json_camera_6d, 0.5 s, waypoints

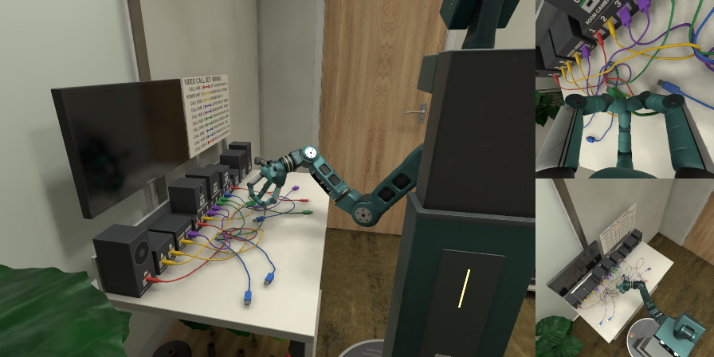R -42 82 1026, -56 82 9, 75 46 47, 1, tips 0 -6 134, 8 5 137, -9 5 137. Base. Camera 535, -1 -94 -35
{"arm": {"position": [-0.042, 0.082, 1.026], "rotation": [-0.350, -0.330, 0.877, 0.750, 0.463, 0.473], "gripper": 0.001, "thumb": [0.000, -0.006, 0.134], "index": [0.008, 0.005, 0.137], "middle": [-0.009, 0.005, 0.137]}, "base": [0.000, 0.000, 0.000]}

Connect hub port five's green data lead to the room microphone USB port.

{"arm": {"position": [-0.114, 0.040, 1.137], "rotation": [0.210, -0.345, 0.915, 0.768, 0.637, 0.064], "gripper": 0.000, "thumb": [0.000, 0.003, 0.128], "index": [-0.009, -0.005, 0.122], "middle": [0.007, -0.004, 0.121]}, "base": [0.000, 0.000, 0.000]}
